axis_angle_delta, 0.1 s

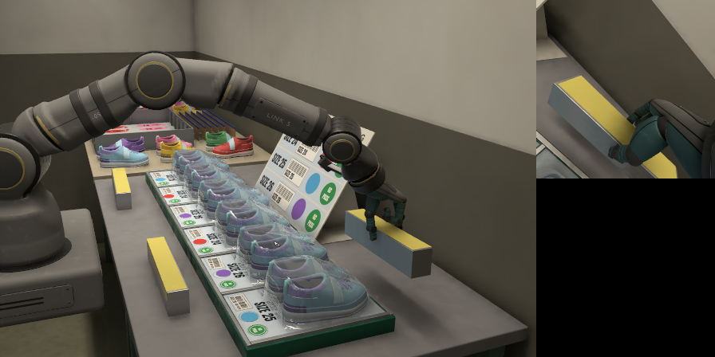R 678 -127 111, 0 0 -100, 100 -2 0, 21, tips 12 17 104, 12 63 105, 5 38 53. Base. Camera 144 -904 505, 35 89 -30, 93 -36 1

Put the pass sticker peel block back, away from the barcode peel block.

position: 2.0 0.2 -3.3; rotation: -0.26 -0.65 -0.71 0.7; gripper: 0.5; thumb: 0.4 3.4 -1.3; index: 0.5 -3.4 -1.4; middle: 0.0 0.0 0.1
base: 0.0 0.0 0.0
